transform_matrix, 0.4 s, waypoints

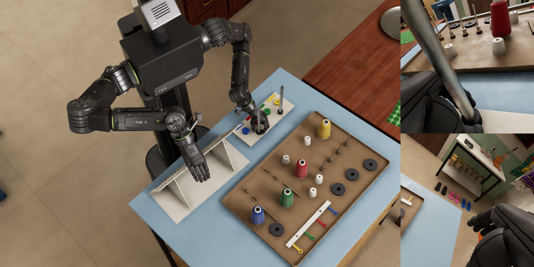R 535 -118 427, 0 0 -100, 100 0 0, 81, tips 13 -10 103, 18 89 104, 3 90 105, -11 90 102, -24 88 86. L 321 262 30, 28 -25 -93, -66 -75 1, 22, tips 13 -22 104, 20 -57 105, 5 -56 105, -8 -34 55, -18 -33 50. Base. Camera 1224 -348 1763, -50 19 -84, 50 86 -11
right matrix: 0.002 1.000 -0.002 0.535 1.000 -0.002 -0.001 -0.118 -0.001 -0.002 -1.000 0.427; gripper: 0.081; thumb: 0.013 -0.010 0.103; index: 0.018 0.089 0.104; middle: 0.003 0.090 0.105; ring: -0.011 0.090 0.102; little: -0.024 0.088 0.086
left matrix: 0.698 -0.659 0.282 0.321 -0.608 -0.752 -0.253 0.262 0.379 0.005 -0.925 0.030; gripper: 0.022; thumb: 0.013 -0.022 0.104; index: 0.020 -0.057 0.105; middle: 0.005 -0.056 0.105; ring: -0.008 -0.034 0.055; little: -0.018 -0.033 0.050
base: 0.000 0.000 0.000

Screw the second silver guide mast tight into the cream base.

right matrix: 0.002 1.000 -0.003 0.535 1.000 -0.002 -0.001 -0.118 -0.001 -0.003 -1.000 0.427
left matrix: 0.697 -0.659 0.282 0.321 -0.608 -0.752 -0.253 0.262 0.379 0.005 -0.925 0.030; gripper: 0.003; thumb: 0.014 -0.038 0.100; index: 0.019 -0.048 0.103; middle: 0.005 -0.049 0.103; ring: -0.008 -0.034 0.052; little: -0.017 -0.033 0.048
